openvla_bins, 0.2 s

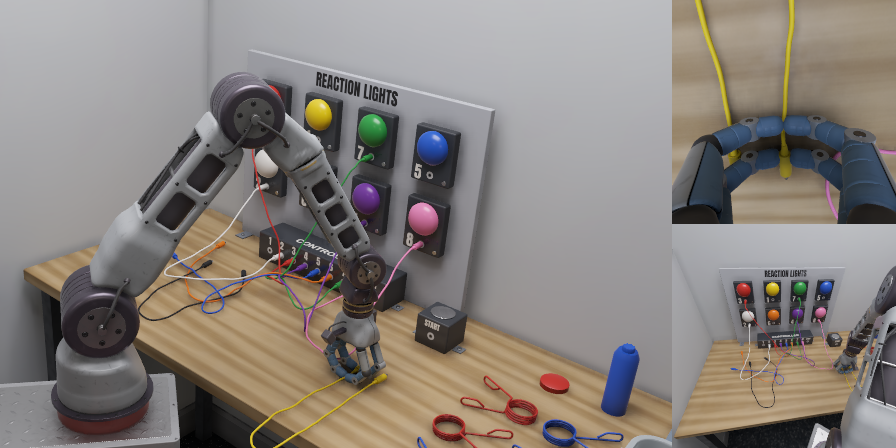R 32 306 1587, -6 92 39, -73 -31 61, 0, tips 18 -7 130, 18 7 130, -18 13 129, -18 -12 130. Base. Camera 893, 8 -92 -39

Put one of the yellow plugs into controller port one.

128 128 128 128 128 128 1 128 138 119 128 115 114 128 115 116 128 141 115 128 128 128
